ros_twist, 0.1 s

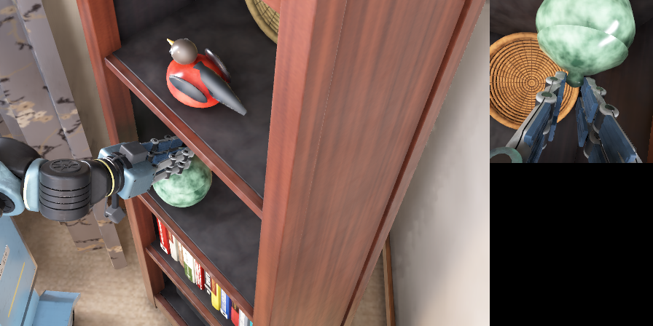R 374 -563 130, 67 -57 -47, 65 76 0, 21. Camera -322 -713 1097, 58 2 -82, 7 -100 2

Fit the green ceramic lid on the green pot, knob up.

twist: {linear: {x: 0.001, y: 0.001, z: -0.004}, angular: {x: 0.00, y: 0.00, z: 0.00}}
gripper: {position: 0.044}
